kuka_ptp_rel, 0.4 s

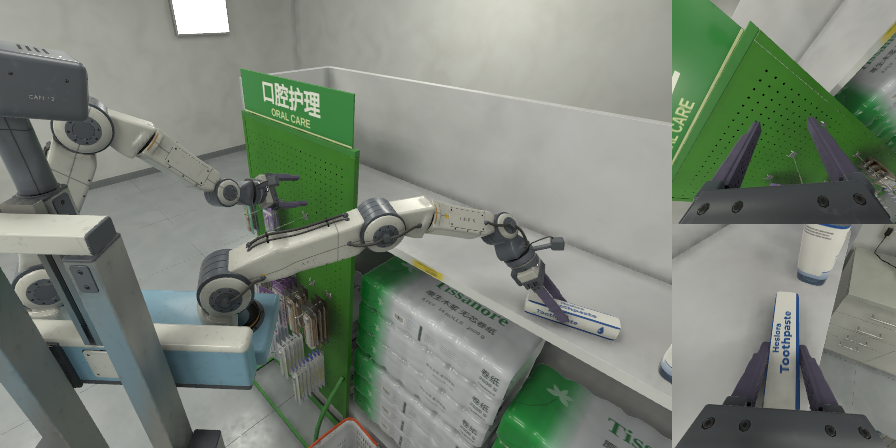R joints 75 67 39 -45 44 -113, 356 -929 27, -33 -65 -68, -89 45 0, 41. L joints -57 21 117 27 -33 114, 651 -287 173, 70 -65 -30, -62 -34 -71, 68. Torso joints 906. Camera -272 -425 627, 85 3 -52, 4 -100 1

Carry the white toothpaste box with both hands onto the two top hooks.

R: PTP_REL {A1 -6.26, A2 -9.58, A3 19.97, A4 -10.62, A5 -1.02, A6 18.57}
R: GRIP(35.2)
L: PTP_REL {A1 -3.74, A2 10.91, A3 -5.66, A4 -1.17, A5 -10.03, A6 -7.94}
